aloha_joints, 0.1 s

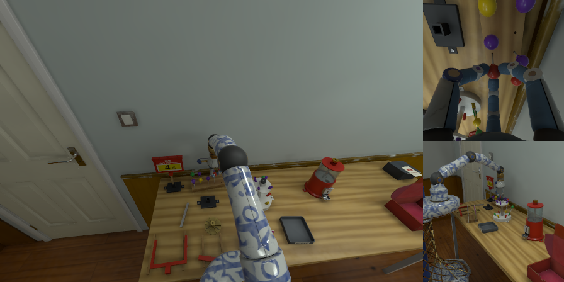R joints -7 58 -5 64 4 58 32, 657 47 122, 0 -1 -100, 87 -49 0, 17, tips 0 -16 146, 15 8 145, -14 8 146. Torso joints 586. Base. Camera 27 141 845, 80 -9 -59, -12 -99 0
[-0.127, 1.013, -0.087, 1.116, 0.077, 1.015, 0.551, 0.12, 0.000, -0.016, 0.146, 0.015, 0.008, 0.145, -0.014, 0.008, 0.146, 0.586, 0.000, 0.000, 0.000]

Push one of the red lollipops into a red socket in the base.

[-0.128, 0.987, -0.089, 1.107, 0.075, 1.051, 0.552, 0.02, 0.000, -0.009, 0.142, 0.005, 0.003, 0.140, -0.004, 0.003, 0.140, 0.586, 0.000, 0.000, 0.000]
